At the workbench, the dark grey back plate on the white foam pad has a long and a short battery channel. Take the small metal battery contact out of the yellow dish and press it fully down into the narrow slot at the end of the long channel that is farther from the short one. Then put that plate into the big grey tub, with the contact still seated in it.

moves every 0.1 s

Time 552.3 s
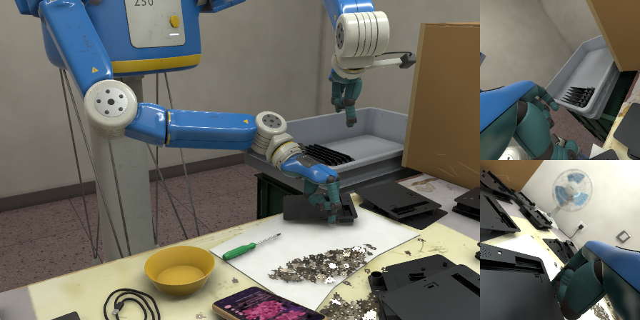C519 R540595438524592469557461428000t521544580i517546624m506543574e433544455 L550551465507598518508518402034t515490615i515416616m506466576e533471502

hold
hold
hold
hold
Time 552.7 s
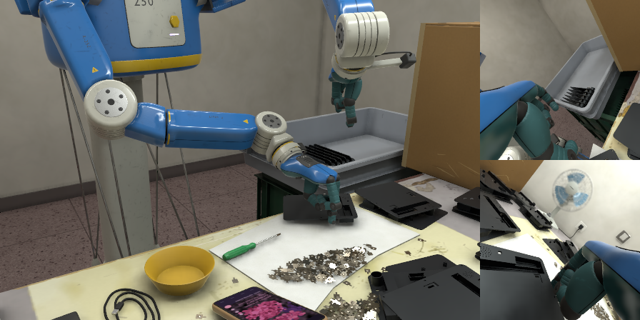C519 R540595438524592469557461428000t521544580i517546624m506543574e433544455 L550551465507598518508518402034t515490615i515416616m506466576e533471502

hold
hold
hold
hold
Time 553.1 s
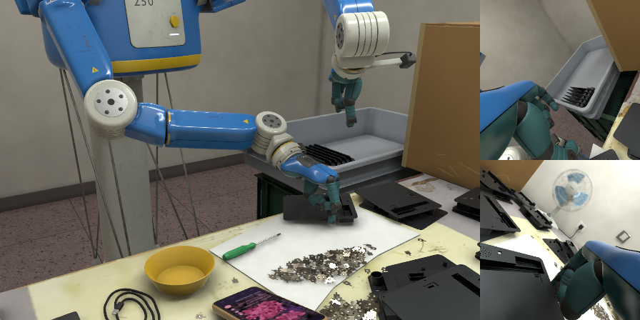C519 R540595438524592469557461428000t521544580i517546624m506543574e433544455 L550551465507598518508518402034t515490615i515416616m506466576e533471502

hold
hold
hold
hold
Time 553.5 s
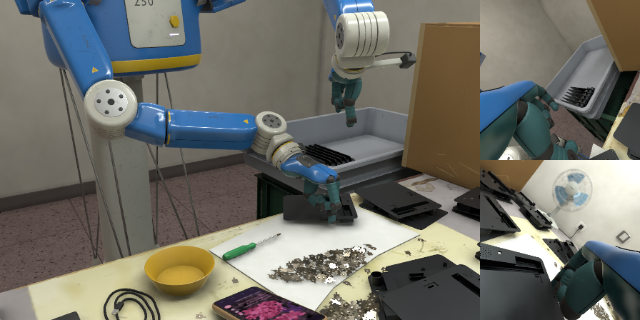C519 R540595438524592469557461428000t521544580i517546624m506543574e433544455 L550551465507598518508518402034t515490615i515416616m506466576e533471502

hold
hold
hold
hold
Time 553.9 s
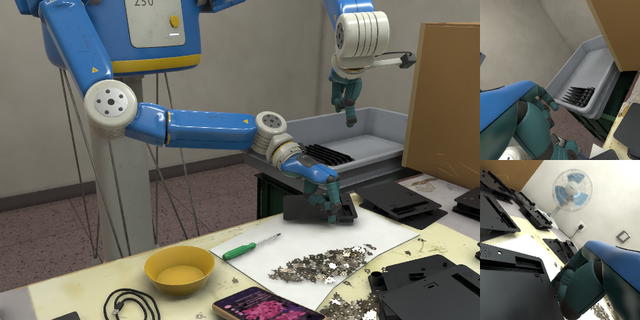C519 R540595438524592469557461428000t521544580i517546624m506543574e433544455 L550551465507598518508518402034t515490615i515416616m506466576e533471502

hold
hold
hold
hold
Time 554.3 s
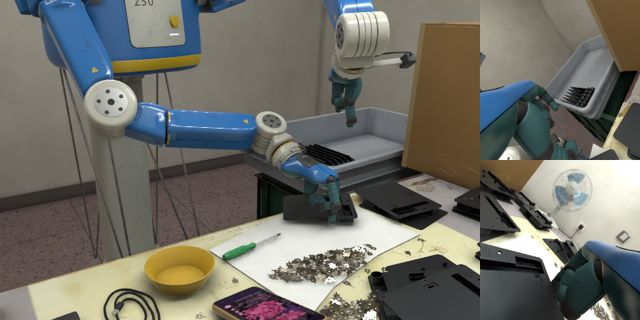C519 R540595438524592469557461428000t521544580i517546624m506543574e433544455 L550551465507598518508518402034t515490615i515416616m506466576e533471502

hold
hold
hold
hold
